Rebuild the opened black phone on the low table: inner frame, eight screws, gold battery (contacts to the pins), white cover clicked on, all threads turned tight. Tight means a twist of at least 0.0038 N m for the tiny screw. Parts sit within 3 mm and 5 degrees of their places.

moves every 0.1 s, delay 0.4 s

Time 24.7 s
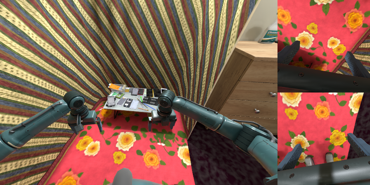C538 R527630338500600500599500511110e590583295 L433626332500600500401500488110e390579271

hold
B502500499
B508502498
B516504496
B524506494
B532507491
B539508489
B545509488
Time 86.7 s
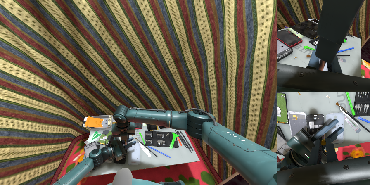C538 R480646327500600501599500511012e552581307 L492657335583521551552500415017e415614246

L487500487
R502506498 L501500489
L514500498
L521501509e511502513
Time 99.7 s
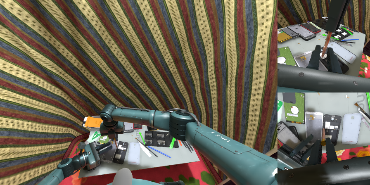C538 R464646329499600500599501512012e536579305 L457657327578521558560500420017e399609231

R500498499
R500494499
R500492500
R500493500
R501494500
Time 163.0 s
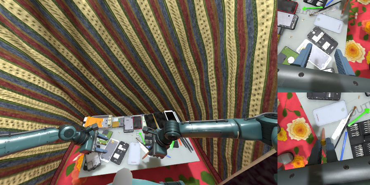C538 R513649312466594503511500599012e601572294 L455646321558581512509509401056e379565267

R520533498499500486500 L491496497497509511500
R514530499499500488500 L494498499498505507500
R510525499499500491500 L498499500
R506518499499500494500
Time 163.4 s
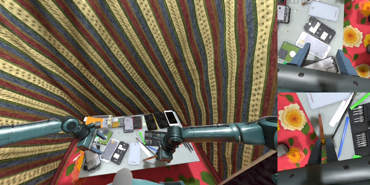C538 R524659311479598502510500600012e602574292 L451644320544590501494504400065e380560271

R503512499500500496510
R501507500500500498505
hold
hold
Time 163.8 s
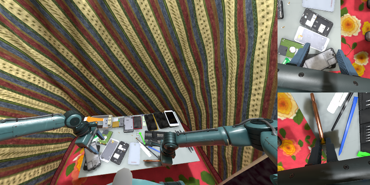C538 R531672311496600500510500599012e596578294 L448643319533594495485500401065e382558274

R499499500500500500507
hold
hold
hold
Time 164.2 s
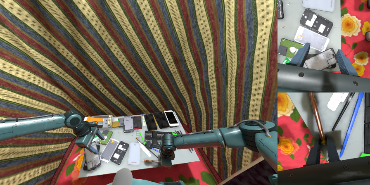C538 R532676310500600500510500599017e594580295 L448643319533594495485500401065e382558274

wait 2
R500481500500500500504
R499464501500502500507
R494465504500507500500
R488477506500514500500
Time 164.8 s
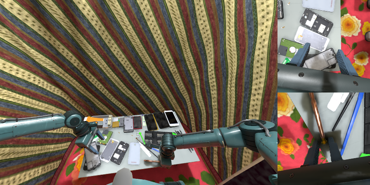C538 R531675310500600500510500599024e594580295 L448643319534594495485500401065e382558274

R480489509500522500500e486501509
R475499511500527500503
R473502512500529499500
R472503511500530500500
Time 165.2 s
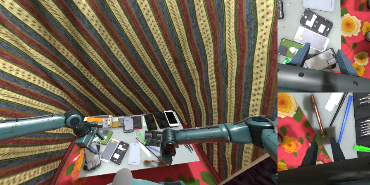C538 R531664311500600500515500599031e597576295 L448643319534594495486500401065e382558274

R472504512500531500500
R473504512500531500503
R472503513500531500500
R472503513500531500500
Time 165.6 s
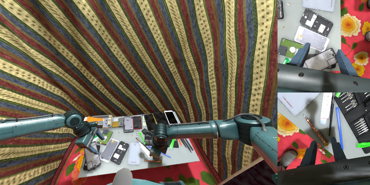C538 R520662316500600500550500586034e589579299 L448643319534594495486500401065e382558274

R472503513501531500500e471508503
R472504512501530500503
R472504512500530500500
R475503511500528500500
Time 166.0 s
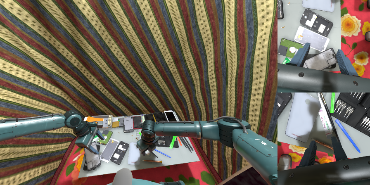C538 R508663321500600499584500554037e577585300 L448643319534594495485500401065e382558274

R485501507501518500500
R495501502
hold
R500500500
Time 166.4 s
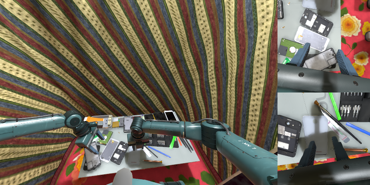C538 R496665326500600499599500510040e564589301 L448643319534594495485500401065e382558274

R500502500
R500513501
R500525501
R501523501
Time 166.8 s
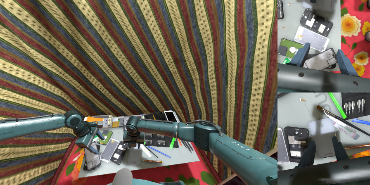C538 R492665328500600500600500494040e559590301 L448643319534594495485500401065e382558274

R501515500
R501510499
R501508497
R501506493
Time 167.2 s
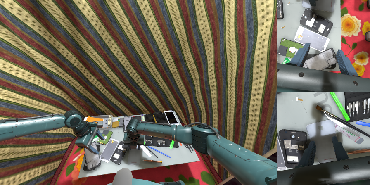C538 R492672329500600500600500495040e557592299 L448643319534594495485500401065e382558274

R502506489499500500500
R503504487e506501499
R503502489
R502498494
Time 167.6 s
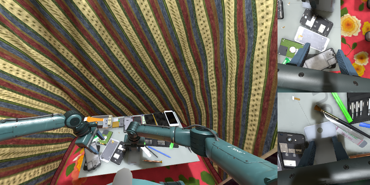C538 R492675329500600501600500495040e556594298 L448643319534594495486500401065e382558274

R501494498499500500518
R500488500
R499485500500500501531
R500485501
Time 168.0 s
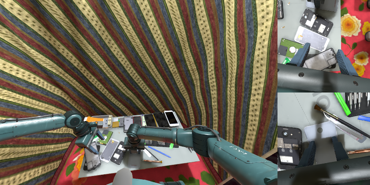C538 R492675325500600500600500495040e558594298 L448643319534594495486500401065e382558274

R500486501
R500491500
hold
hold
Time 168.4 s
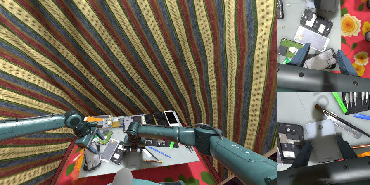C538 R492670324500600500600500495066e560593298 L448643319534594495485500401065e382558274

hold
R507501501500491500490 L516506497499499494496e504506503
R514501501500482500479 L531511495498498488493e507514504
R516501502500479500500 L536514494498498486500e509520503
R516500502500479500479 L537513496499497486497e509522501
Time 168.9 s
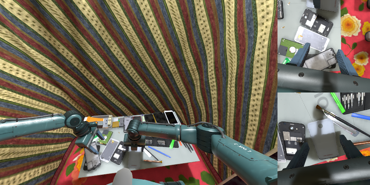C538 R492667324499600500600501494074e561591299 L448643319534594495486500401065e382558274

R516501502500479500500 L537512495499497486500e510524500
R516502501500479500486 L536512495499497486497e511525499
R516501502500479499500 L535512495499497486500e512526498
R516501502500479500488 L534513495499498486500e514527498
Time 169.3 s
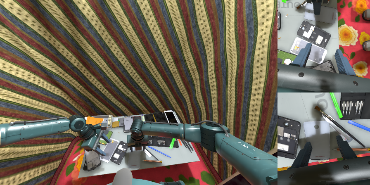C538 R497667325500600500599500516056e566590300 L459647317547588494487500401058e385563275

R515501502500481500500 L530515496499498488500e515527496
R514504501500483500500 L524517497499498492500
R509509501500488500500 L516521498500499496500
R505513500500494500500 L510524499500500498500
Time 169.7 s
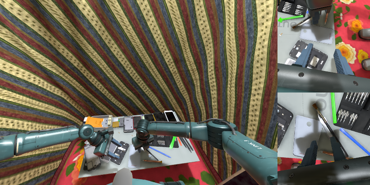C537 R505665328500600500588500547033e572585304 L476650317564576495493500400052e391572277

R502513500 L507525499
R500510500 L506524500
R500508500 L504519500
R500507500 L502513500
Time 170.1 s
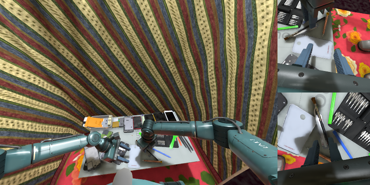C537 R511667329500600500573500568023e576583304 L486658316574567496495500400052e398583276

L500509500
L500506500
R500500500 L500504500
hold
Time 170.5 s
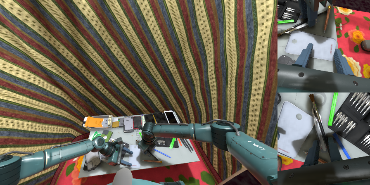C537 R511672329500600500572500569023e575585303 L489668316575566496495499400052e404590274

hold
hold
R500500500500500500487
R501500501
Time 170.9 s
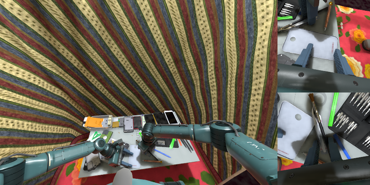C537 R511673329500600500572500569023e575586303 L489671316575566496495499400052e406591274

hold
R501500501
R501500501
R502500502
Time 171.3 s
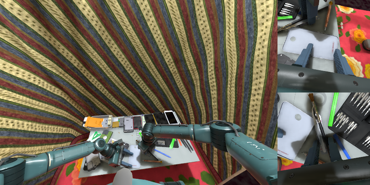C537 R511673329500600500572500569018e575586303 L489671316575567496495499400052e406592274

R502500502
R502500502500500500510
R501500501500500500506
R500499500
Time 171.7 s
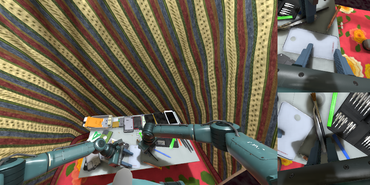C537 R512673329500600500572500569014e575586303 L489671316575567496495499400052e406592274

R500498500
hold
hold
hold
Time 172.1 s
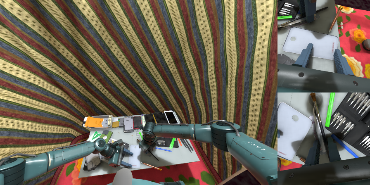C537 R512673330500600500572500569020e575585303 L489671316575567496495499400052e406592274

R500495500 L500494500
R500490500500500499503 L498487500
R500488500e503492505 L491476501500500501500
R500489500500500500512 L482466502501500503503
R500490500 L468465504501502509500e471460508
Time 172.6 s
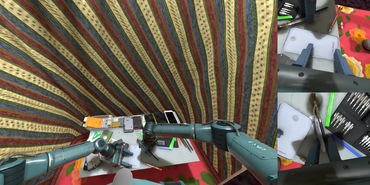C537 R512672330500600500572500569020e575585303 L489671316574567496495499400052e406592274

R498490500499502500513 L455469506501503515505e473453510
R493492499500508500500 L447472507502504519500
R487495498500514500511 L445473507502504521504
R482498497500521500500 L443472508502504522500
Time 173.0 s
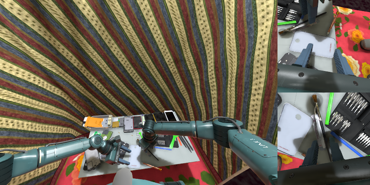C538 R512670327501600500573499568032e576585301 L484663314573568496494500400055e397587273

R478499497500527500511 L446475508501504521500
R475500496500529500500 L466485505501502514500
R475500496501529500510 L488495501500501505500
R475500496501530500500e479507498
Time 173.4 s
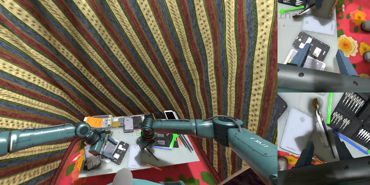C538 R509667327500600500580500560054e575584301 L463650317552585495489501401064e386566275

R477500497500528500500 L500500501
R486500497500517500500
hold
R500500501500501500500
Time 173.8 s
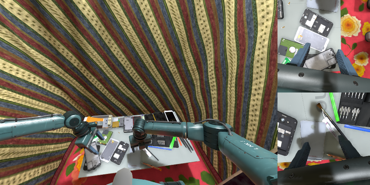C538 R498666325500600500598500521074e566589300 L448643319534594495486500401064e382557274

hold
hold
B499500500
B491502500
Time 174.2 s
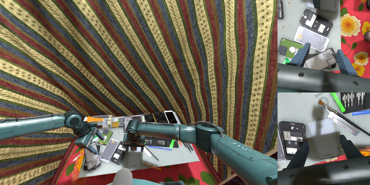C537 R493664327500600500600500496074e562588303 L449641321534594495486500401064e383555276

B480505500
B474507500
B479505500
R500500500
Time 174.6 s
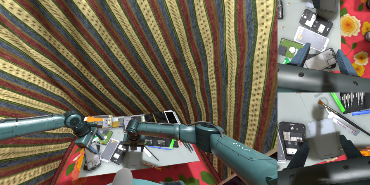C538 R492667324501600500600499494074e560591300 L448643318534594495485500401064e382558274

hold
hold
hold
hold
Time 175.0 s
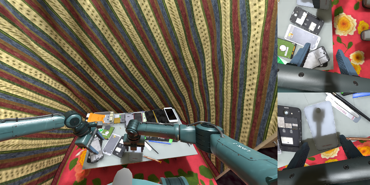C538 R493666324501600500600499494074e562590300 L449642319534594495485500401064e383557275

hold
R508500497500488500491
R515500494500476500482
R518500494500472500500
R517500494500471500486
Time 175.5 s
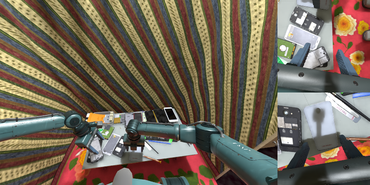C538 R493665327501600500600499494074e561590302 L449642321534594495486500401064e383556276

R518500494500471500500
R518500494499472500491
R517500494499472500500e517490502
R518500493500471500490e517488503
